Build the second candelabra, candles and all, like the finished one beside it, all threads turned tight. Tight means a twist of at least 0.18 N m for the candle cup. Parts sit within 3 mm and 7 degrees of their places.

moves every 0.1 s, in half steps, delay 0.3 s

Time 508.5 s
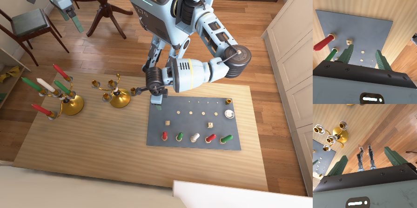C566 R402615397500600499428500570110e380592464 L509679327512599503510496599065e579614342

L607524493500476496500
L609526492500476496500
L609526494500476494500
L609526494500476494500e551500553
L607526495500476494500e546500553
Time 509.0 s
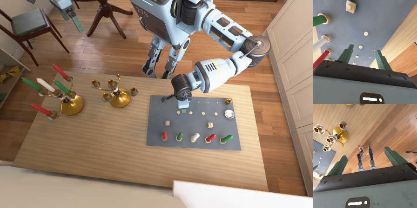C566 R402615397500600499428500570110e380592464 L535685325515599505489496599065e595614353

L607524495500474496500e538500550
L607522493500476496500e532496545
L607528495500476494500e526496539
L607526495500476494500e523496536
L607524495500476496500e519496531
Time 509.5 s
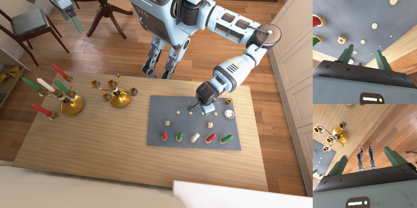C566 R402614398499600499428500570110e380592464 L568692323518598510464497593065e610614370

L601524495500476496500e514498525
L591522497500480494500
L567516496499486496500
L542510499499490498500
L519504499
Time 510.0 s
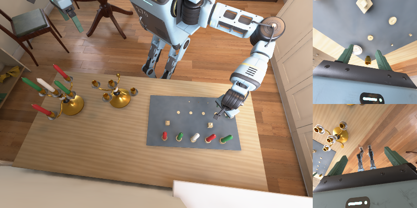C566 R402615398500600499428500570110e380592464 L596699322520597514444499583065e614613377

hold
hold
hold
hold
L505510502
L508520503
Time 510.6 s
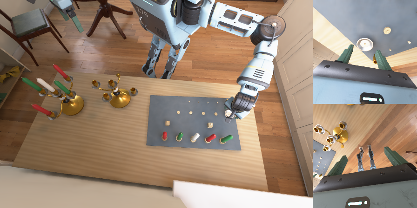C566 R402615397500600499428500570110e380592464 L604701321520597515439500580065e615613377

L508528503
L505532502
L503524501
L502512499
hold
